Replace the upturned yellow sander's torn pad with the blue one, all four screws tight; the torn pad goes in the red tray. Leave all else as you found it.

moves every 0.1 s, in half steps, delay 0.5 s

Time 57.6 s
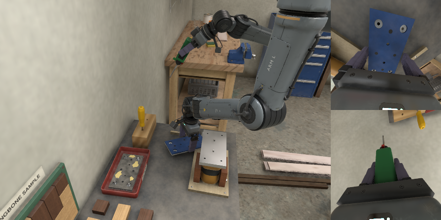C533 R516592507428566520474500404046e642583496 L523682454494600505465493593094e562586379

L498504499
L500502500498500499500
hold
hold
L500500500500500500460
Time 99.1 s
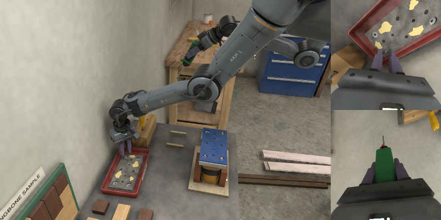C533 R525598517430566527464500407046e649588493 L455678433500600500420500441022e530581405

L497526501502500501500
L497524501
L500518500
hold
hold
hold
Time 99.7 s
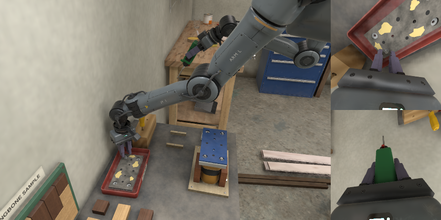C533 R525598517430566527464500407046e649588493 L455681433500600500420500441022e527580406

L500500500500500500478
hold
hold
hold
hold
hold
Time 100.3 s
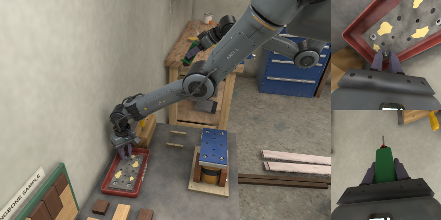C533 R525598517430566527464500407046e649588493 L455684433500600501420500441022e525578406

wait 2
L500488500
L500472500
L505460498e538518497
L516454495e549524492
L550464483e577538477
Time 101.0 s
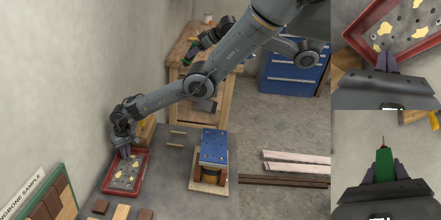C533 R525598517430566527464500407046e649588493 L455684433500600501420500441008e525578406

L583480471
L601486467
L602480470498500499500
L600472478
L599466484
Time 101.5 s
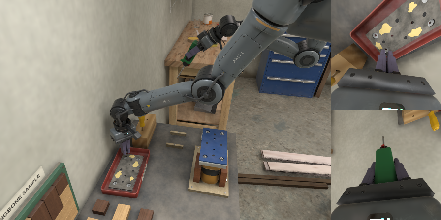C533 R525598517430566527464500407046e649588493 L458674432499600501420500441008e539585403

L596458494
L594450502
L591446507
L588444508
L590442509
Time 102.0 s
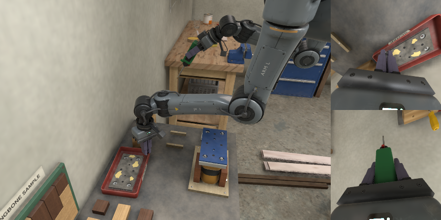C533 R525598517430566527464500407046e649588493 L484668424499600500420500441008e566592389

L590442509
L589444511
L589444511
L587444510
L579450508e430478448
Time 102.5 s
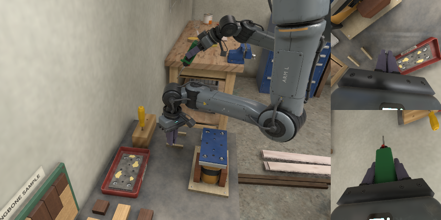C533 R525598517430566527464500407046e649588493 L510653425499600500420499441008e576590367

L558472506
L535494502
L517504502
hold
hold
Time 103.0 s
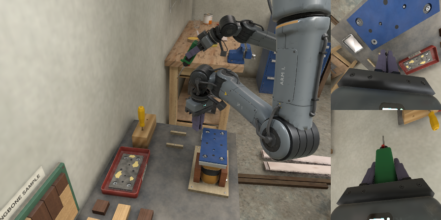C533 R525598517430566527464500407046e649588493 L534637428499600500420500441008e562585346

hold
hold
hold
hold
hold
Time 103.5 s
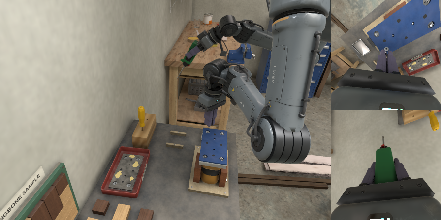C533 R525598517430566527464500407046e649588493 L541636429500600500420500441008e560584345

L497512501
L497526501
L500528500
L500522500
L498514499
L498512499
L500510500
L500508500
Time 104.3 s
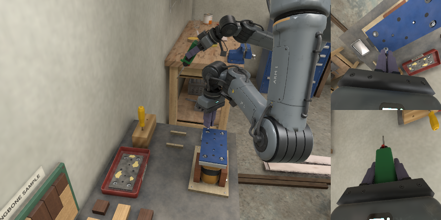C533 R525598517430566527464500407046e649588493 L540639429500600500419500441008e564585346

hold
L499502502
hold
hold
L500500500500500500515
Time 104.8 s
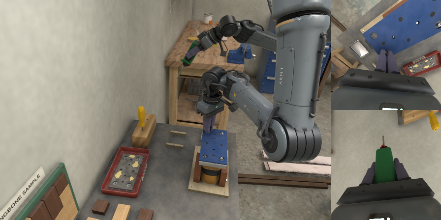C533 R525598517430566527464500407046e649588493 L540643429500600500420500441008e568585347

hold
hold
hold
hold
hold
L500496500
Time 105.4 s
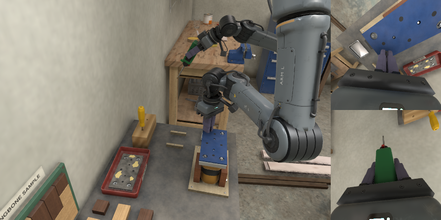C533 R525598517430566527464500407046e649588493 L540644429500600500420500441008e568585347

L500486500
L499476502
L498472512
L499474527
L498488551
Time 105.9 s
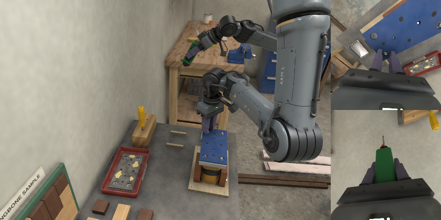C533 R525598517430566527464500407046e649588493 L540643429500600500420500441023e568585347

L498508564
L499538545
L501560516
L503556499
L501538498
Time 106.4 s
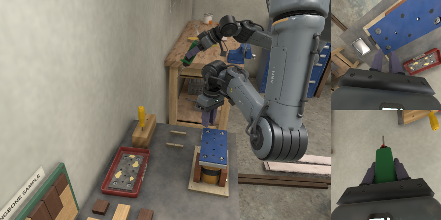C533 R525598517430566527464500407046e649588493 L540638434500600500420500441023e559586351

L502542496
L504500502500500500500
L504500502
hold
hold
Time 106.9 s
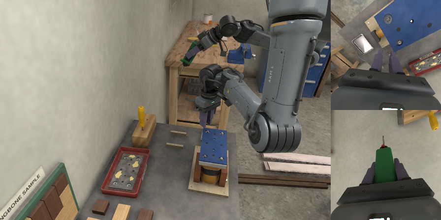C533 R525598516430566527464500407046e649588493 L540645441500600499420499440022e563589358

hold
hold
R502492501e502490501 L504494500e509490500
R502478501e502474501 L504480500e509476500
R500462500e500462500 L500462500e503462499
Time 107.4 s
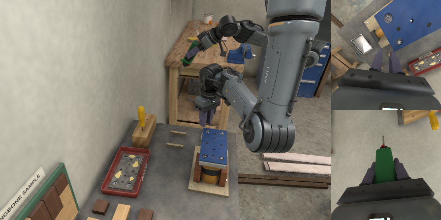C533 R525598517430566527464500407046e649589493 L539645441499600498420498440023e560589358

R498452499e498458499 L498452499e496458498
R500450500e496458498 L500450500e495458497
R500458500e500460500 L500458500e500460500
R500474500e505464503 L499474502e508466502
Re505480503 Le508482502
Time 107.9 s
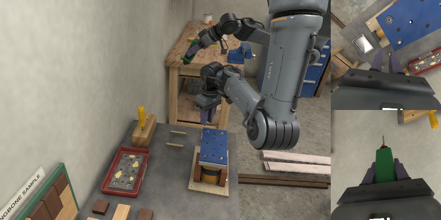C533 R525594517430566527464500407046e649586493 L540642441500600499420499440023e562587358

R502498501
hold
hold
hold
B500500502
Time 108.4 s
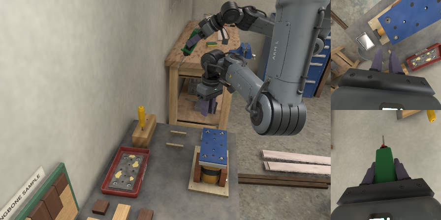C533 R525584517430566527464500407046e649575493 L540631441500600499420499440023e562576358

B500498510
B500496522
L500500500 B500493535
B501491547
B501489557
B502488565
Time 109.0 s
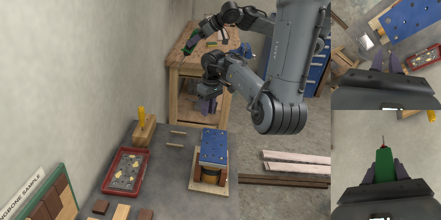C533 R525585517430566526465500407046e649575493 L540632441500600499420499440023e562575358

B502487570
B502486574
B501486575
B501486574
B502487570
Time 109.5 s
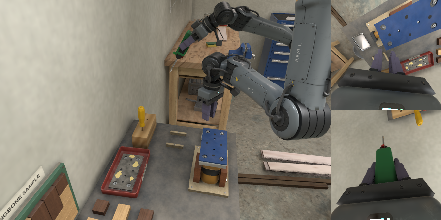C533 R513584503426566514481500402046e637575502 L540632431500600499431499427023e578575352

B502488564
B501490556
B501491546
B500493534
B500496522
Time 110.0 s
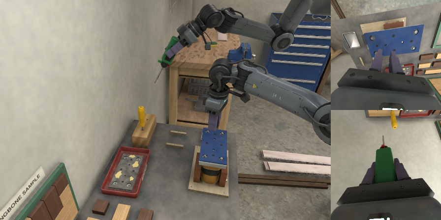C533 R497585477425566493509500400046e617575511 L544632415500600499454499411023e602575351

B500499510
hold
hold
hold
hold
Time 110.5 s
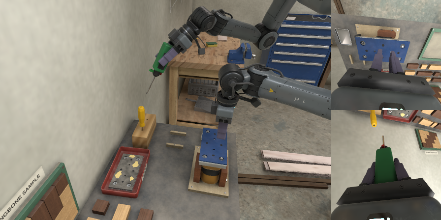C533 R492584459428566481526500403046e606575513 L548632406500600499470499405023e615575352

hold
Le512500504
Le524498510
Le528498515
Le527498514
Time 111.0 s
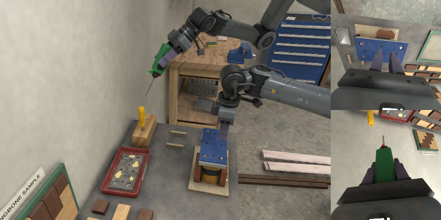C533 R491584457428566479528500404046e605575513 L549632405501600499472499404023e616575352

Le526500516
Le523500517
Le519498519
Le518498521
Le516500522
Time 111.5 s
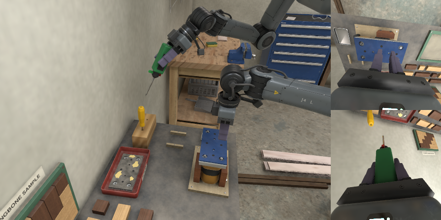C533 R491584457428566479528500404046e605575513 L549632405501600499472499404023e620575354

Le512500520
Re514508473
Re526514446
Re528514438
Re525510439
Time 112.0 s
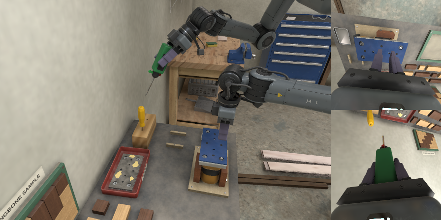C533 R491585457428566479528500404046e605575513 L549632405500600499472499404023e626575360

Re523508435
Re520504436
R504486497501498498500e510500451 L498496499503502504540
R509466491502496496500e493498474 L497492501506504510540
R516442482505492494500e475496483 L495486502510508516540
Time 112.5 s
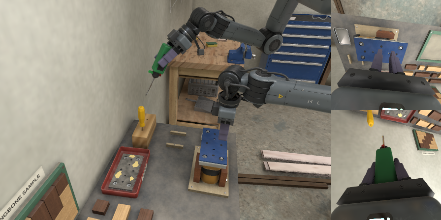C533 R491584457428566479528500404046e611577500 L549632405501600499472499404023e627575361

R521420473507488490500e460490477 L495480502514512521540
R526406468507486488500e448486470 L493476501517514527540
R528404467507484486500e439482470 L492474503519514528540
R537436460507484486500 L492472503519514528538e563474522
R549490442507484486500 L492472503518512530500e557472525
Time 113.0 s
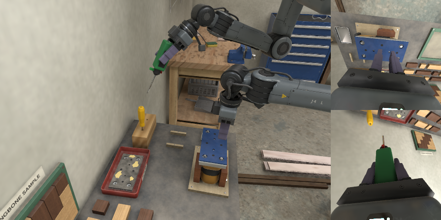C533 R494578455431569478531501405046e611578488 L548630405494600503469501405028e631574360

R554542436507484486500 L496474500516512529500
R553568442507484486500 L496472503517514527500e545474530
R548578446507484488500 L493470501517514527500e534478518
R546582447507486488500 L495472502519514528500e527480492
R548582446507486486500 L496472503519514528500
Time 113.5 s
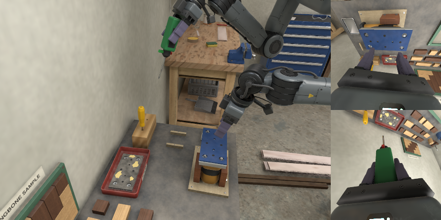C533 R501560446442577474543502410046e601574482 L546623406472594520457506410065e644568363

R548580446507484486500 L495470502517514527500
R547578450507484488500 L495470502517514527500
R544574451507486488500 L496470503519514528500
R538562457506488489500 L496472498519514528500
R528544467504492493500 L497476494518514530500
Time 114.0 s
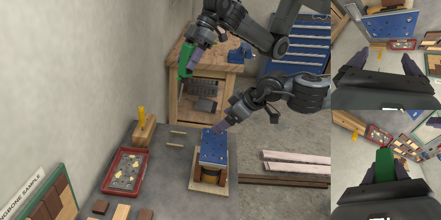C533 R517582429458587473557502418046e609577484 L545615406451577541442507419094e656561365

R516526482503494495500 L493486492517512527500
R507510495 L488496496517512524500
L473508513511508517500
L460524538505504507500
L452530552
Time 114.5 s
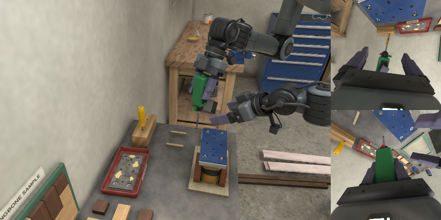C533 R527600417470592474566500425046e613577484 L544608406441557558432504427094e658557358

L456528549
L466522539
L473518529
L481512519
hold
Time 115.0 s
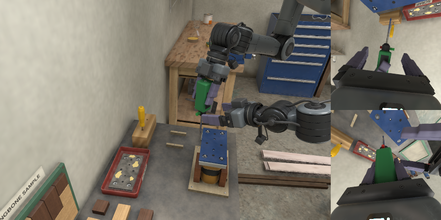C533 R529602416472592474567500426046e613577483 L536611412439541568426500433094e650563357

hold
hold
hold
L510500507e510496515
L518500516e518494518
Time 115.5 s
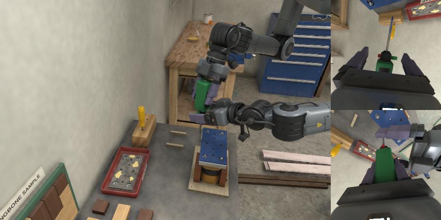C533 R529602416472592474568500426046e613577483 L529615419439541568426500433094e644568361

L518500516
L512500511
L511500510
L512500511
hold
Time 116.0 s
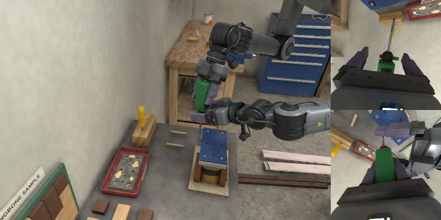C533 R529602416472592474568500426046e613577483 L532615421439541568426500433094e646567363

hold
L501498503
hold
L503498499
L501494485
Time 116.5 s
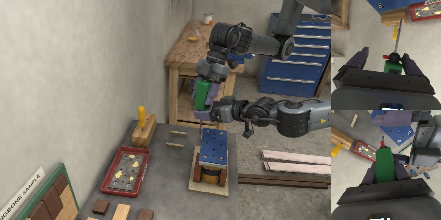C533 R529602416472593474568500426046e613577483 L534615423439541567426500433094e648566365

L502488465
L519478447
L535470437
L533474425
R500494500 L516486418
R503476506 L482510423
R510454512500498500500 L451534434e450522467
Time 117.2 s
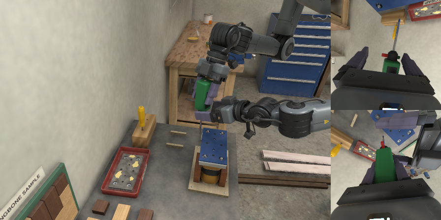C533 R528602416472592474568500426046e613577483 L535613418439541568426500433094e650564360

R515430519500496500500 L430540440
R520422522500494500500 L421534445
R526462527500494500500 L414520457
R528512533500494500500 L407506471
R526548532 L404492486
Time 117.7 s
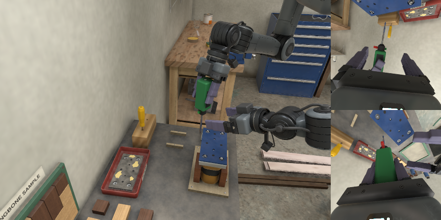C533 R530599417472592474568500426046e614577483 L538611398439541568426500433094e649561347

R522560523500496500500 L404478497
R513552514 L409464511
R506536505 L417454524
R501518503 L427442536
L438436544e444512520
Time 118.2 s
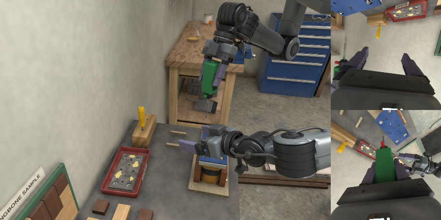C533 R535590423473592473571500430046e619577482 L517617387439541568426500433094e631567341

L449436550
L456440549
L467452537
L478468525
L489484512
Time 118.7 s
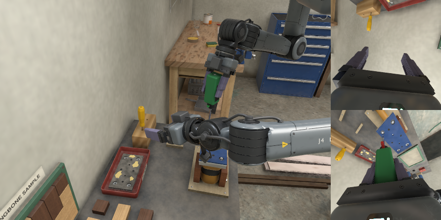C533 R538602427474592472572500431046e627578486 L492605392439541568426500433094e607572342

hold
L500500500
hold
hold
hold
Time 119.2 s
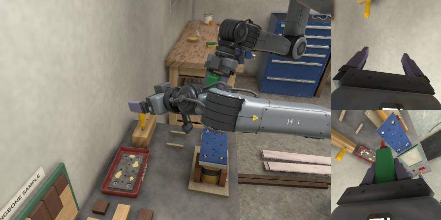C533 R538602427474592472572500431046e627578486 L482592402439541568426500433094e598573345

hold
R500512500
R500524500
R501524503
R501518503
R502514501
R502512501
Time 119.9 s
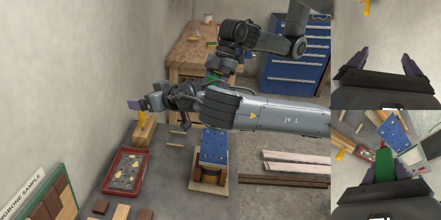C533 R538603427474592472572500431046e627578486 L482592402439541568426500433094e598573345

R504512502
R506516505
R506518505
hold
hold
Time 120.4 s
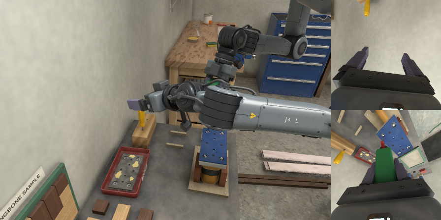C533 R538608427474592472572500431046e628578487 L482592402439541568426500433094e598573345

hold
hold
hold
hold
hold
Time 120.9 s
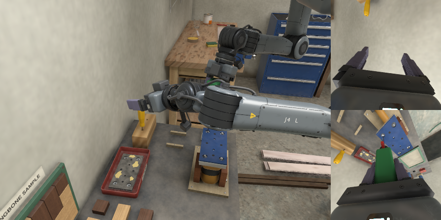C533 R539608427473592471572500431046e630578488 L482592402439541568426500433094e598573345

R505518503
hold
hold
hold
R504518505
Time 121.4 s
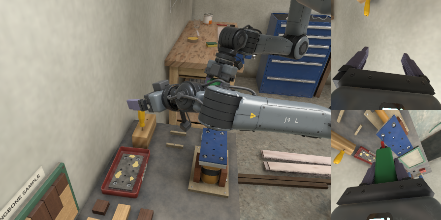C533 R539608427473592471572500431046e630578488 L482592402439541568426500433094e598573345

hold
hold
R507518504
hold
hold
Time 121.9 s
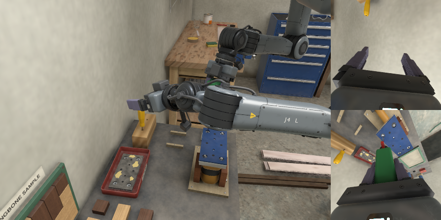C533 R539608427473592471572500431046e630578488 L482592402439541568426500433094e598573345

hold
hold
hold
R506518505
hold
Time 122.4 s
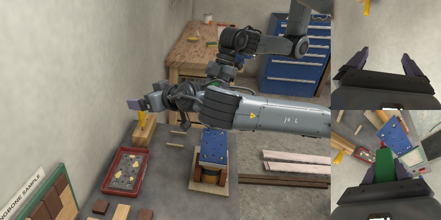C533 R539609427472592471572500431046e631578489 L482592402439541568426500433094e598573345

hold
hold
R507516504505500496500
hold
hold
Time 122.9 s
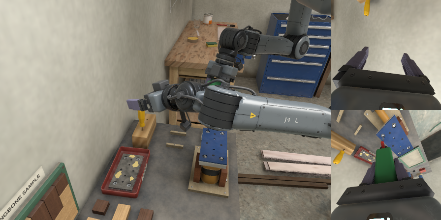C533 R539609428472591471572500431046e631578488 L482592402439541568426500433094e598573345

hold
hold
hold
hold
hold
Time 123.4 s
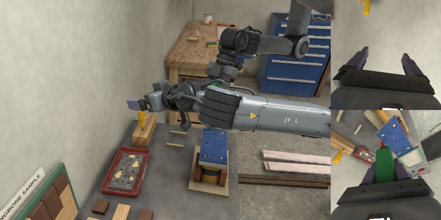C533 R539609427472591471574501433046e631578489 L482592402439541568426500433094e598573345

hold
hold
R503512504503502495500
R500506500503500495500
R497502496505498496500
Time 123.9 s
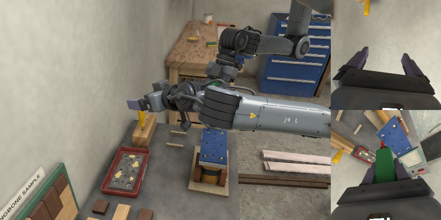C533 R539609427472591470574500433046e631578488 L482592402439541568426500433094e598573345

R497494496504498497500
R502480496
R511466497
R534470491500502500500
R557480487500504500500
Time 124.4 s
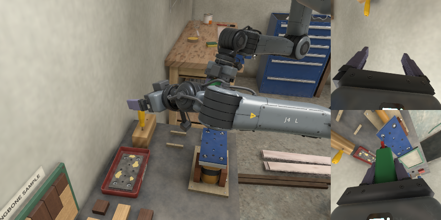C533 R539609427474592471574500433046e630578487 L482592402439541568426500433094e598573345

R559488490
R545490492498502499500
R523494494498502499500
hold
R498498499
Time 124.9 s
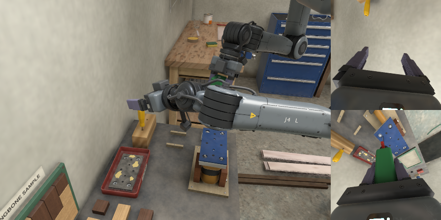C533 R544604425474592472574500432046e629578489 L482592402439541568426500433094e598573345

hold
hold
hold
hold
R500512500
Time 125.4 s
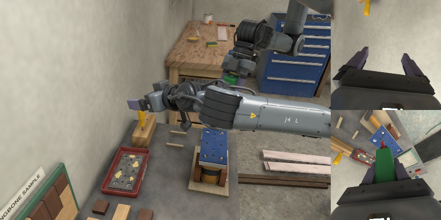C533 R552602424474592472573500431046e631578497 L482592402439541568426500433094e598573345

R502524501
R502524501
R502518501
R502514501
R502512501
R503512504
R506514505
